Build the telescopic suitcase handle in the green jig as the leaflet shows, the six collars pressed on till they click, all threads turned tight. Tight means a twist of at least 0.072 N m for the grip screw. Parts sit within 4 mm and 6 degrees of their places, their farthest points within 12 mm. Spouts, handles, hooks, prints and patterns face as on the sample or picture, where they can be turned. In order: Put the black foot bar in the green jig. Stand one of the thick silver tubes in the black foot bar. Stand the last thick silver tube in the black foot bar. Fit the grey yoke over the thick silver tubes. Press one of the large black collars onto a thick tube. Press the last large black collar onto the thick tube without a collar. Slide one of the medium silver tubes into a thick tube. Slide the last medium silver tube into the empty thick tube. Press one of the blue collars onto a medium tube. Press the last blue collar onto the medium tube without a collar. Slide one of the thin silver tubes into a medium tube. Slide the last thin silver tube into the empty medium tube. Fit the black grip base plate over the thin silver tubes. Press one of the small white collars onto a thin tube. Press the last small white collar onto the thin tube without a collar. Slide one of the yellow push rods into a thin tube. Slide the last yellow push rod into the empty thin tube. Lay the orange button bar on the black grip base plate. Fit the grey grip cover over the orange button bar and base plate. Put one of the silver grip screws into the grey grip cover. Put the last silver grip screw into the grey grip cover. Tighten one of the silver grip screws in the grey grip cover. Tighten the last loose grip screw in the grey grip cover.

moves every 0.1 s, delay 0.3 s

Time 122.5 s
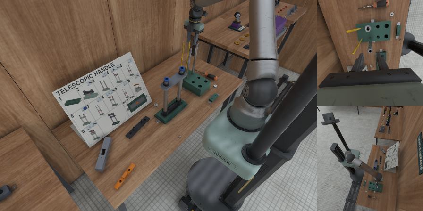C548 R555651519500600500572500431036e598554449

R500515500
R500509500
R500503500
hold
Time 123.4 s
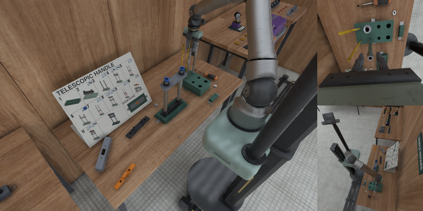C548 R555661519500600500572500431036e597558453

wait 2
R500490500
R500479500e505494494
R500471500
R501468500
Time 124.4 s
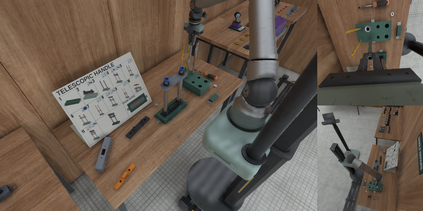C548 R555650519500600500572500431014e598554449

R494460482
R491459475e502481475
R490459472
R491459473
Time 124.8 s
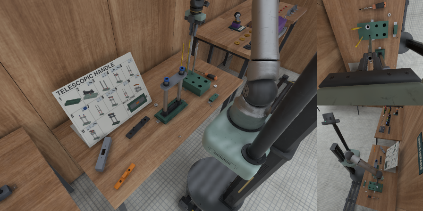C548 R554634517500600500572500431014e598549443

R489459472
R490459472
R491459473
R490458473
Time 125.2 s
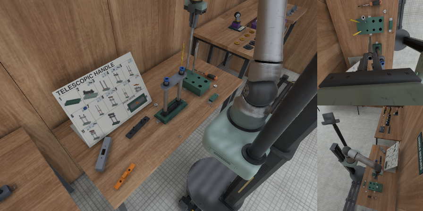C548 R550616506500600500572500431014e598540431

R490458473
R490459472
R489461470
R488466467
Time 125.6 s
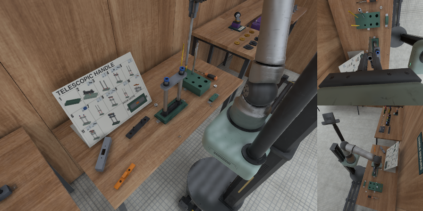C548 R546597493500600500572500431014e597535419

R487478463
R486491462
R490504472
R495512485
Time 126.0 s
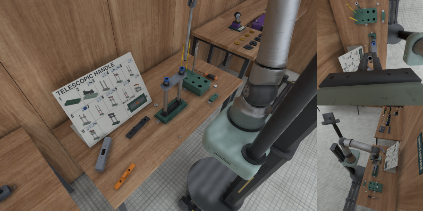C548 R541581480500600500572500431014e595531408

R498510494
hold
hold
hold
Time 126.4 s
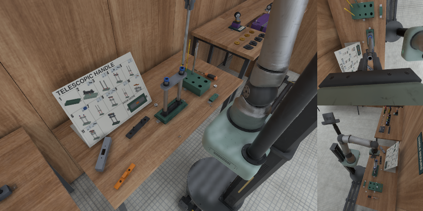C548 R537581468500600500572500431014e595529399

hold
hold
R500504500
R501509500
R501510500
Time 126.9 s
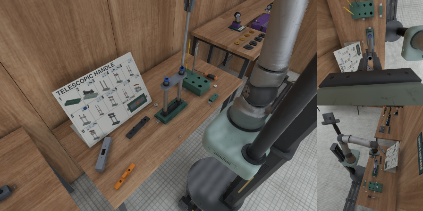C548 R537582467500600500572500431014e595529399

R500508500
R500507500
R500507500
hold
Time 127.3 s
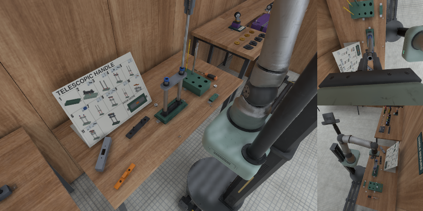C548 R537585467500600500572500431014e595529398

R500501500
hold
hold
R500510500
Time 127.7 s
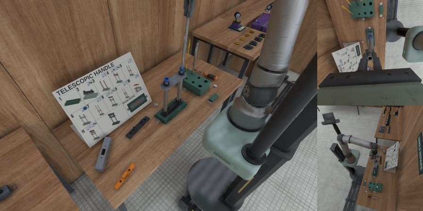C548 R537587467500600500572500431014e595529398

R500522500
R500532500
R500538500
R500541500
R500541500
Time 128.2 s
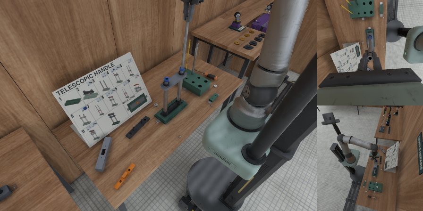C548 R537594467500600500572500431014e595529398

R500541500e502503513
R500542500e502504516
R500542500e500504517
R499541499e498505519
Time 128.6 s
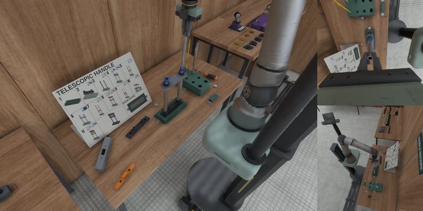C548 R537612467500600500572500431014e595530401

R500541500
R501541500
R500539500
R500535500
